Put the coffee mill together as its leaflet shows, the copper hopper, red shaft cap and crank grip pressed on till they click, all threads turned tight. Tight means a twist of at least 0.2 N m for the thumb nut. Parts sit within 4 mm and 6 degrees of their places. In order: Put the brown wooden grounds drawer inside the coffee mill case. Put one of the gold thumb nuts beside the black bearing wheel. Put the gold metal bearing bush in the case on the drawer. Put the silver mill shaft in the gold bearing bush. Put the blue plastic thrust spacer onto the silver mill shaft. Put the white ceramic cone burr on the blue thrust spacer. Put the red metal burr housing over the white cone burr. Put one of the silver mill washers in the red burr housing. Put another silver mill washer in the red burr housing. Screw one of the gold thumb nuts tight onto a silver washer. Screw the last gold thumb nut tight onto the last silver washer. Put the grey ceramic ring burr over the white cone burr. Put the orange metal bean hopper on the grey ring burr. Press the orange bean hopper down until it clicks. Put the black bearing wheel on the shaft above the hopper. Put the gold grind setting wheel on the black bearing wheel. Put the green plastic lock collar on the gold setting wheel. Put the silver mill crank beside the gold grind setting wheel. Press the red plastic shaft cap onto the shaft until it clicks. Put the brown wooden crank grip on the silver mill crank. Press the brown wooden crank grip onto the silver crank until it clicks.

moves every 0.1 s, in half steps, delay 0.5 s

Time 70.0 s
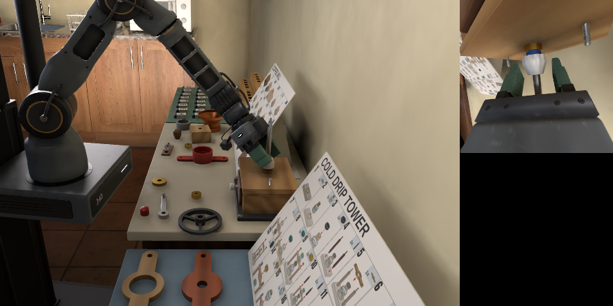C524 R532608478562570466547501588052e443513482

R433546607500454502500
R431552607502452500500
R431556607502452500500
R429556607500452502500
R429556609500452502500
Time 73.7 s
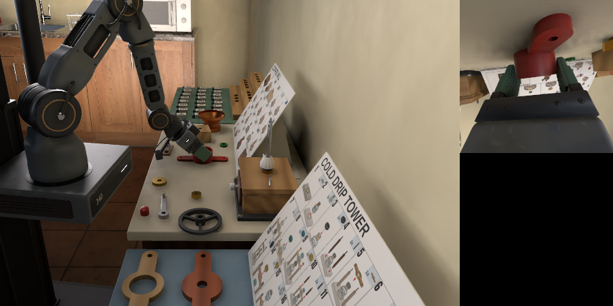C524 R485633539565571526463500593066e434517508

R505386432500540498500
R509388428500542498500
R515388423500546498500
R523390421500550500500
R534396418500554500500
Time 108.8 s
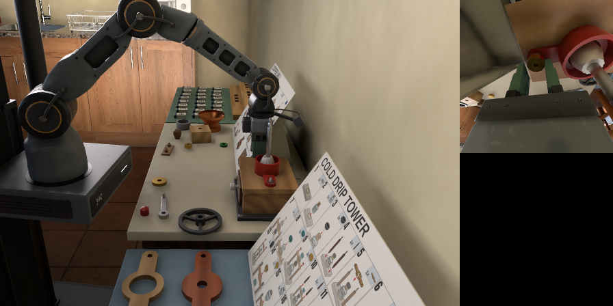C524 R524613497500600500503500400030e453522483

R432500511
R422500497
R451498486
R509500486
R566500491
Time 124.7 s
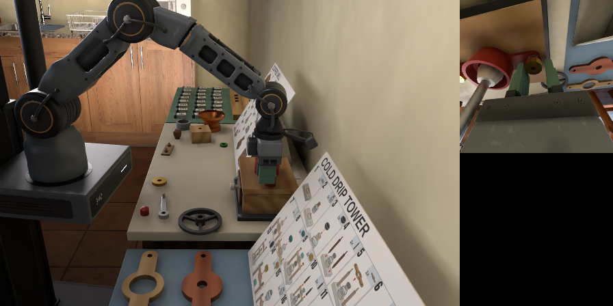C524 R530613461500600501504501400031e454522467

R467498485
R529500485
R576500491
R572500505
R533500517
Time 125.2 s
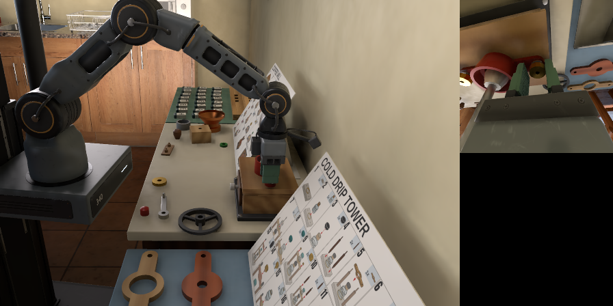C524 R528614462500600500503500400031e455523468

R471500517
R424500507
R424500495
R465498486
R529500485
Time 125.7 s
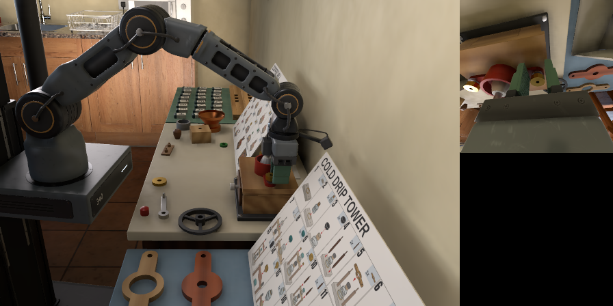C524 R537614462499600501504501400030e459528467

R576500493
R572500505
R533500517
R469500517
R424500507
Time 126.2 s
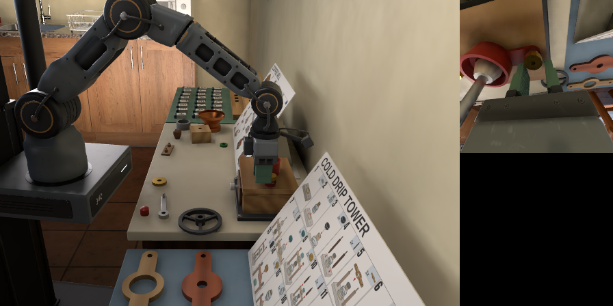C524 R526613461500600500504500400031e453521467

R426500495
R467498483
R529500485
R576502493
R572502505
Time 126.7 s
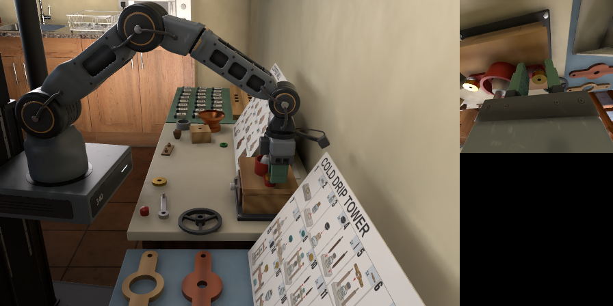C524 R533614462500600500504500400031e458527468

R533502517
R471500515
R424498505
R426500495
R465498486
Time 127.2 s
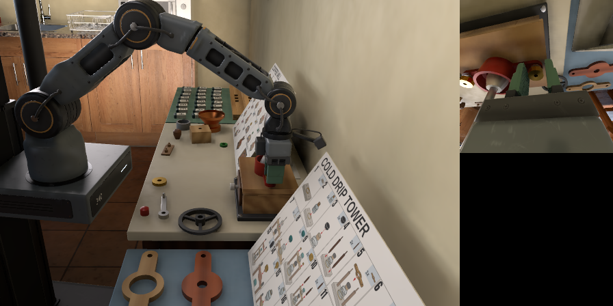C524 R535613461500600501504501400031e457526467

R529500485
R576500493
R572500505
R533500517
R469500517
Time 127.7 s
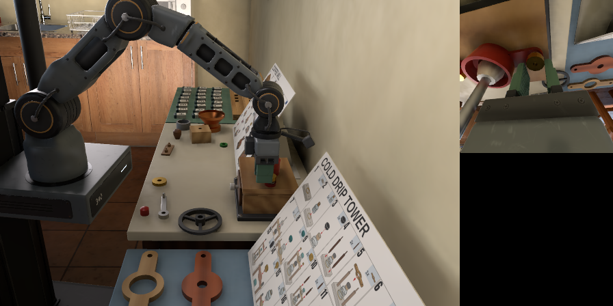C524 R526614462500600500504500400030e453521468

R424500507
R426500495
R465498484
R527500485
R576502495
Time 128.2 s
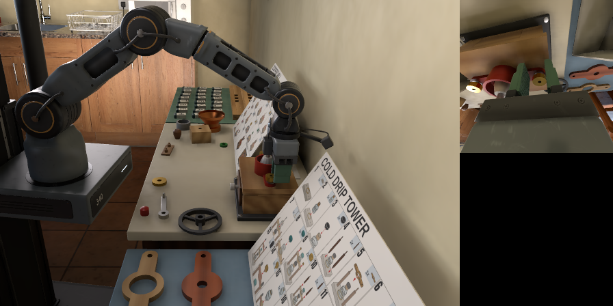C524 R537613463500600500504500400031e460529467

R574502505
R533500517
R469498515
R424500507
R424502495
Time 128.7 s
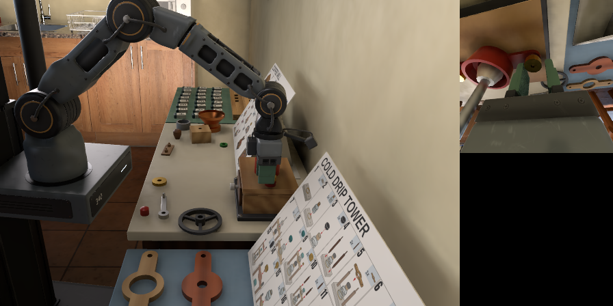C524 R530613461500600501504501400031e454522467

R463498484
R527500485
R576500493
R574500507
R537502516
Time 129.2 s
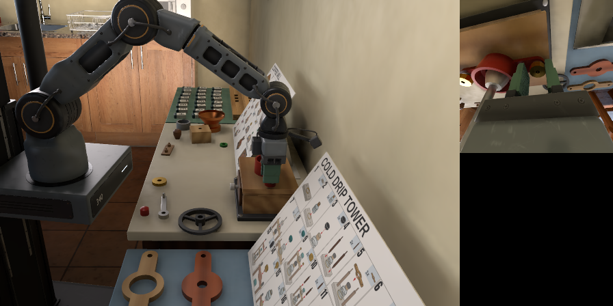C524 R528614462501600500504500400031e455524468

R489500517
R462500508
R460500502
R478500495
R494500494
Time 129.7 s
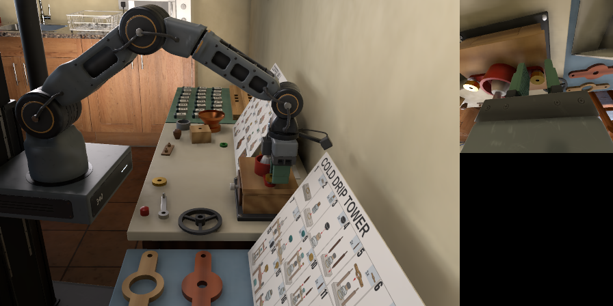C524 R537614462499600501504501400030e459528467

hold
R500500498500500500470
hold
hold
hold
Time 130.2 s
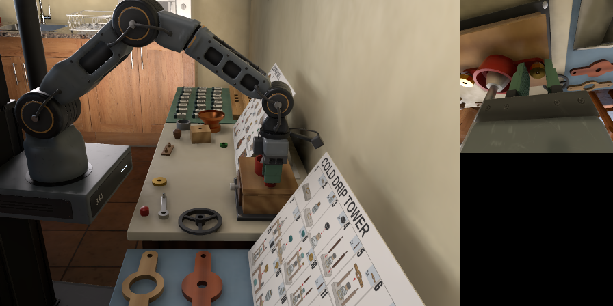C524 R531614462500600500504500400030e456525468

hold
hold
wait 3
R500498500500512500500
R500498500500526500500
R500500500500526500500
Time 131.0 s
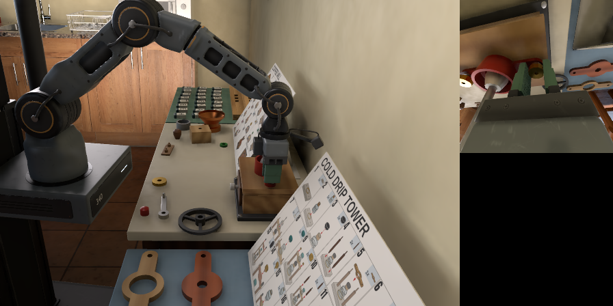C524 R531614462500600500504500400025e456525467

hold
R500500500500506500500
hold
R500500500500504500510
R500500500500504500509
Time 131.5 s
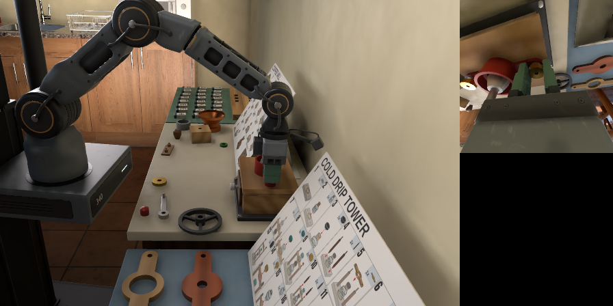C524 R531614462500600500494500400024e456525467

hold
hold
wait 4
R500498500
R498480500
R496458498500500500540
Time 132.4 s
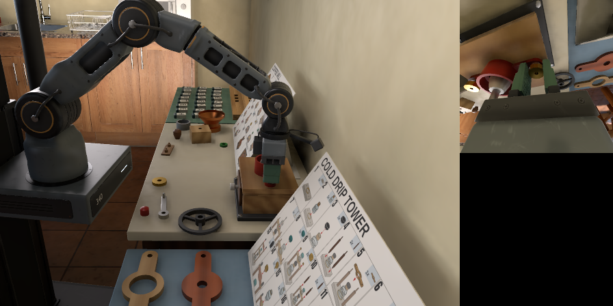C524 R531614462500600500491500400024e456525467

R490432494
R486418491
R483408489
R484406491
R482400505500504502500
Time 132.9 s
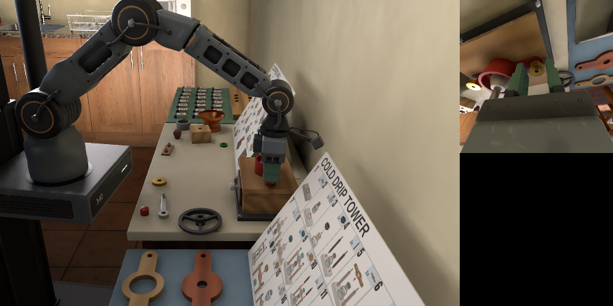C524 R531611462500600500490500401033e456524467

R481394523500508506500
R471420561502516510500
R456464596505526516500
R445502621505532520500
R445522625505532520500
